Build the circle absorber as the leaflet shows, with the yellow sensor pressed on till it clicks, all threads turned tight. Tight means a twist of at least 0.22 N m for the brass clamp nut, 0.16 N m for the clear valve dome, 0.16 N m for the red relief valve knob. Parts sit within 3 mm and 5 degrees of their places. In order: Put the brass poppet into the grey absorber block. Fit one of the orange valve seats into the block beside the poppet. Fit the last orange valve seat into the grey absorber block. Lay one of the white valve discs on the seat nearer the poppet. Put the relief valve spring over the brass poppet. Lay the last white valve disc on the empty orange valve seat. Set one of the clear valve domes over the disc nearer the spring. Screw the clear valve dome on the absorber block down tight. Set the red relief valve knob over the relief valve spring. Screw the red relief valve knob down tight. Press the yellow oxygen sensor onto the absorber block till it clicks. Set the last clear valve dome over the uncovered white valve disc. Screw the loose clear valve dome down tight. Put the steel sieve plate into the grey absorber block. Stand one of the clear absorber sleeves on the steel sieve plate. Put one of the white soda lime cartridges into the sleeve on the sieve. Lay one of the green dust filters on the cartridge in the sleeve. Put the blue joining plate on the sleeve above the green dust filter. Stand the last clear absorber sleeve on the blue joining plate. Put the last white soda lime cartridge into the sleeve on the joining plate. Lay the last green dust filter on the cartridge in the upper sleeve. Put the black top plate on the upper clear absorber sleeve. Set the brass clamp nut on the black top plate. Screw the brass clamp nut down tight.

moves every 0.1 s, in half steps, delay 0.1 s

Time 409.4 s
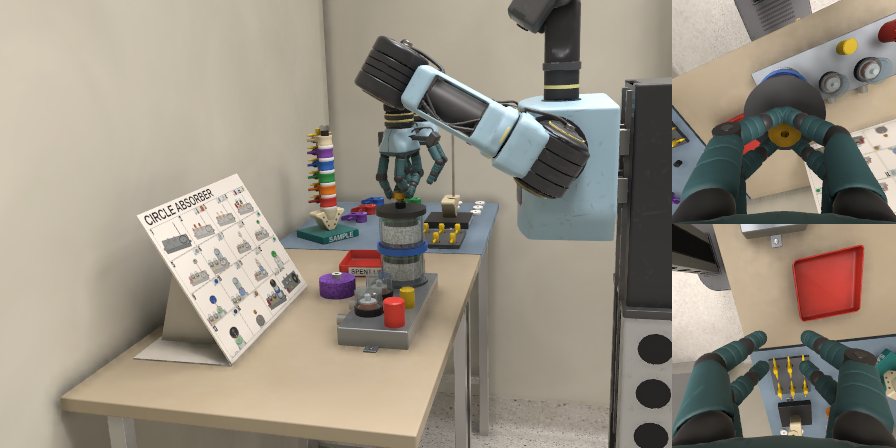C513 R547571661499600500409500541033t519475631i519525631m481525631r481475631e610546693 L529568606500600501437500422000t520502628i519495628m481487630r481515631e520506530

L502500495499590498500
L502500495499624498500
L503500497500636500500
L503500497500640500500
L503500497500640500500
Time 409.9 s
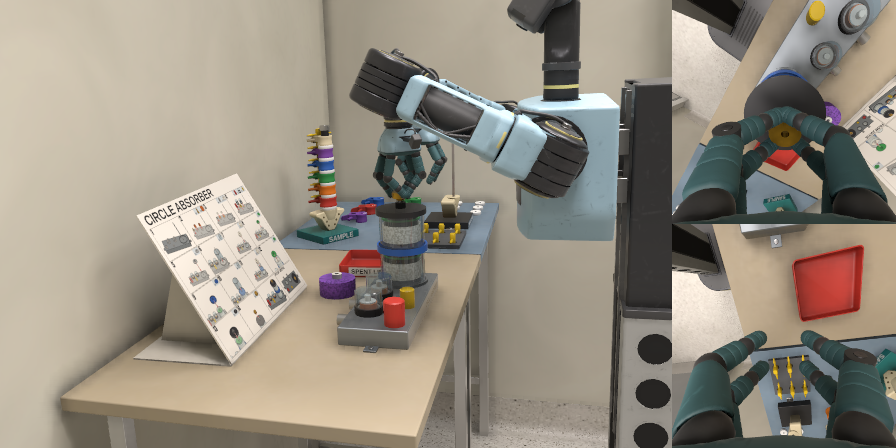C513 R547571661499600500409500541033t519475631i519525631m481525631r481475631e610546693 L529568606500600501401500489000t520502628i519495628m481488630r481515631e517511530

L504500498498640501500
L504500498498640501500
L504500498500642500500
L504500498500642500500
L506500499500642500500
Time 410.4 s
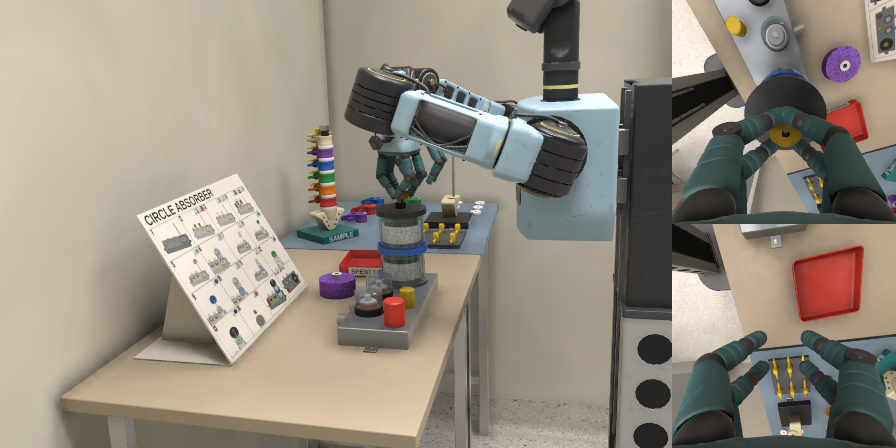C513 R547571661500600500409500541033t519475631i519525631m481525631r481475631e610546693 L528568606501600500438500578000t520502628i519495628m481488630r481515631e515518530

L506500499501640502500
L508500498501640502500
L508500498501642502500
L508500498498642501500
L510500498500642500500
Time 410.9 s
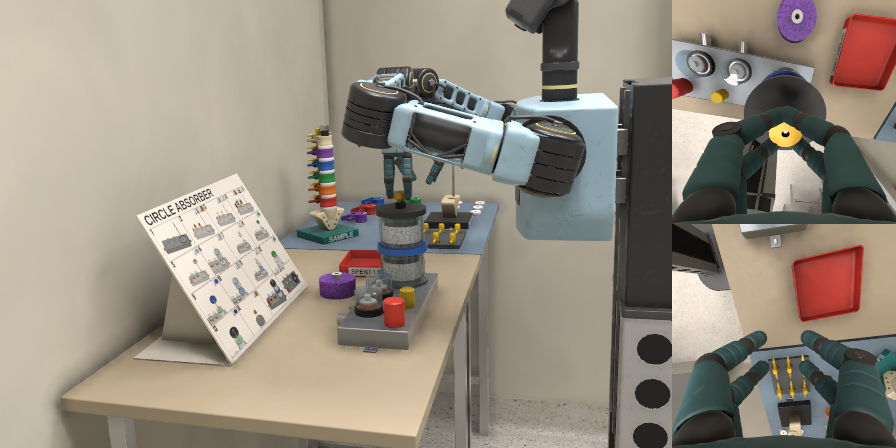C513 R547571661500600500409500541033t519475631i519525631m481525631r481475631e610546693 L528569606501600500533500594000t520502627i519495628m481488630r481515631e513522531

L509500496501642502500
L511498495501642502500
L510500493501642502500
L510500493500640500500
L509500491500640500500e498510501
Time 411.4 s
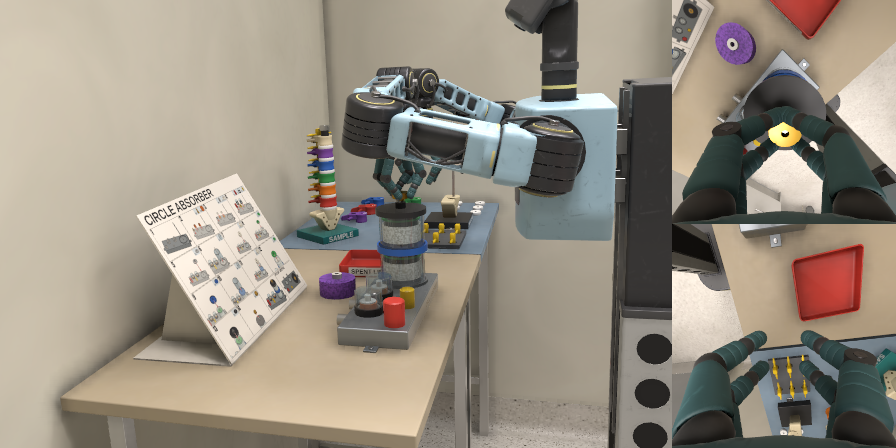C513 R547571661500600500409500541033t519475631i519525631m481525631r481475631e610546693 L528569606500600500595500532000t520502627i519495628m481488630r481515631e513526532

L509500491500640500500
L507500490503642501500
L507500490502642499500
L505500491502642499500e499502498
L505500491500642500500e502492499
